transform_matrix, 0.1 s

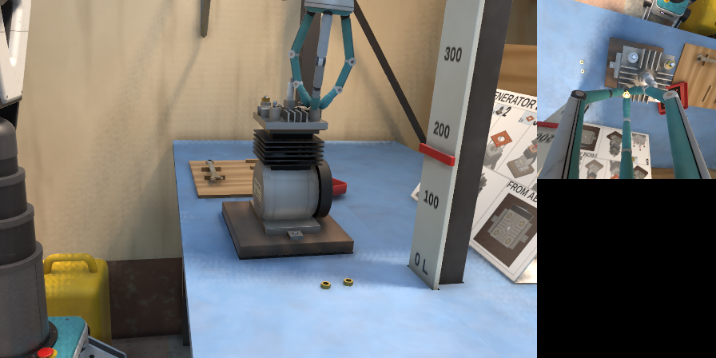R 627 -228 1010, -6 5 -100, 24 97 3, 13, tips 0 -13 199, 11 5 199, -12 7 199. Camera 443 -1052 1121, 13 95 -29, 99 -12 5
matrix: -0.969 0.242 -0.059 0.627 0.239 0.970 0.050 -0.228 0.069 0.034 -0.997 1.010; gripper: 0.013; thumb: 0.000 -0.013 0.199; index: 0.011 0.005 0.199; middle: -0.012 0.007 0.199

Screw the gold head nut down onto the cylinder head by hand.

matrix: -0.990 0.130 -0.056 0.626 0.128 0.991 0.045 -0.227 0.062 0.037 -0.997 1.012; gripper: 0.015; thumb: 0.000 -0.013 0.198; index: 0.013 0.008 0.199
